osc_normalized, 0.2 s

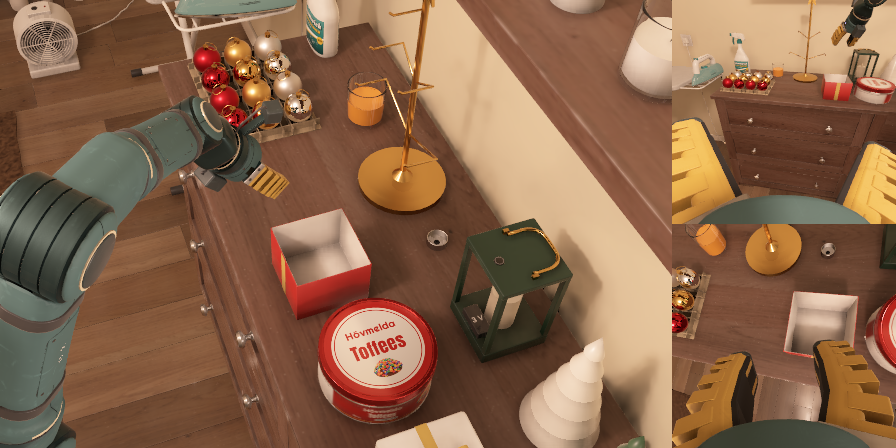R 363 -582 1144, 25 -55 -80, -95 -31 -8, 46. L 510 52 1148, 15 -98 -12, -98 -13 -14, 87. Camera -456 -356 2030, 59 -25 -77, -36 -93 3

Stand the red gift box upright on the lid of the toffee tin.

[0.057, -0.131, -0.263, 0.046, 0.074, -0.146, 0.01, 0.000, 0.000, 0.000, 0.000, 0.000, 0.000, -1.00]
